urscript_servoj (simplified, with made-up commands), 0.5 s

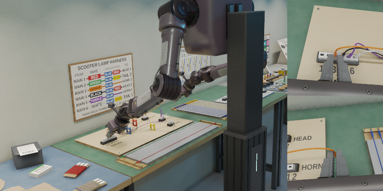R joints -5 30 -22 91 -6 -31 35, 537 -239 894, 70 9 -71, 13 -99 0, 4. L joints -19 24 -12 88 5 -25 30, 464 313 836, 70 9 -71, 13 -99 0, 7. Torso joints 918. Base. Camera -939 1242 1442, 75 -62 -24, -65 -76 -5
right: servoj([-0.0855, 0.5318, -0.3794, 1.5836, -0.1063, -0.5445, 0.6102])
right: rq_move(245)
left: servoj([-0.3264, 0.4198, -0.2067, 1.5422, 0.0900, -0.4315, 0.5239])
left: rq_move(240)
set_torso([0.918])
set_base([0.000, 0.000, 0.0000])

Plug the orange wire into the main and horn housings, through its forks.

right: servoj([-0.0841, 0.5312, -0.3791, 1.5816, -0.1078, -0.5442, 0.6107])
right: rq_move(255)
left: servoj([-0.3958, 0.4358, -0.1857, 1.7159, 0.0600, -0.5995, 0.5405])
left: rq_move(236)
set_base([0.000, 0.000, 0.0004])
